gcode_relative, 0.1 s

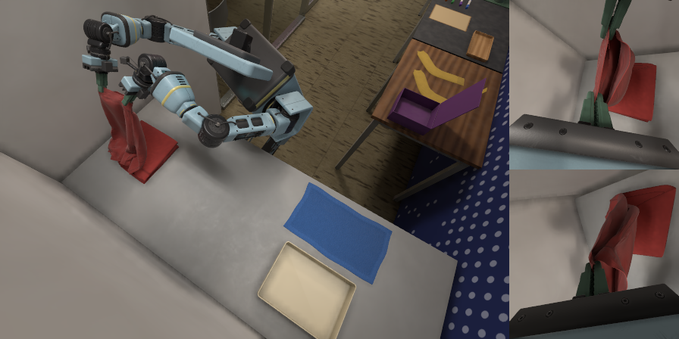R 652 -236 1173, 50 38 -78, -72 -32 -62, 3. L 594 -111 1181, 69 -22 -69, -72 -30 -62, 4. Base. Camera 547 675 1907, -27 -33 -90, -83 56 4

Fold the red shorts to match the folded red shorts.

T1 G91 G1 X-0.9 Y-0.6 Z-0.1 A0.0 B0.2 C0.0 S3.9
T2 G91 G1 X-1.2 Y-0.4 Z-0.3 A-0.3 B0.2 C0.0 S0.0
